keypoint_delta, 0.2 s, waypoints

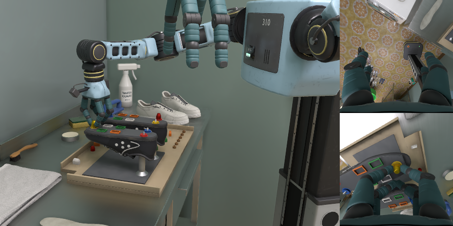R -216 341 1042, 5 100 7, -80 0 60, 10, tips 18 -12 130, 19 14 131, -19 5 127, -19 -5 127. L 32 52 484, 0 100 0, -23 0 97, 112, tips 19 66 131, 19 -66 131, -19 -66 131, -19 66 131. Base. Camera 1413, 1 28 96, 100 -3 0

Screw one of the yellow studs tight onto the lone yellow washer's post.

R503500499493499498517499494t501527484i500458468m500469474r500531474 L501500500500500500500499500 B500500500
